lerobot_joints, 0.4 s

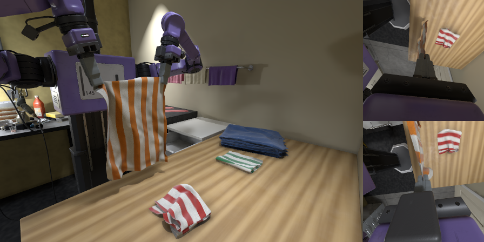R joints 107 54 104 119 -25 -115 19, 400 -125 1218, 0 26 -97, 100 0 0, 2. L joints 106 53 104 118 -25 -115 19, 403 118 1216, 0 -26 -97, 100 0 0, 2. Torso joints 829. Base. Camera 898 -303 1230, -66 70 -26, 73 69 1
{"right_j1.pos": 106.6, "right_j2.pos": 54.3, "right_j3.pos": 103.6, "right_j4.pos": 119.1, "right_j5.pos": -24.6, "right_j6.pos": -114.9, "right_j7.pos": 18.7, "right_grip.pos": 2, "left_j1.pos": 105.7, "left_j2.pos": 52.5, "left_j3.pos": 104.1, "left_j4.pos": 118.3, "left_j5.pos": -25.4, "left_j6.pos": -115.1, "left_j7.pos": 19.4, "left_grip.pos": 2, "t1.pos": 828.9, "forward.pos": 0.0, "left.pos": 0.0, "turn_left.pos": 0.0}

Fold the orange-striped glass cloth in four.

{"right_j1.pos": 106.6, "right_j2.pos": 54.1, "right_j3.pos": 103.5, "right_j4.pos": 118.9, "right_j5.pos": -24.5, "right_j6.pos": -115.1, "right_j7.pos": 18.7, "right_grip.pos": 5, "left_j1.pos": 105.5, "left_j2.pos": 52.8, "left_j3.pos": 104.1, "left_j4.pos": 118.3, "left_j5.pos": -25.5, "left_j6.pos": -115.1, "left_j7.pos": 18.9, "left_grip.pos": 0, "t1.pos": 828.9, "forward.pos": -0.1, "left.pos": 0.0, "turn_left.pos": 0.0}
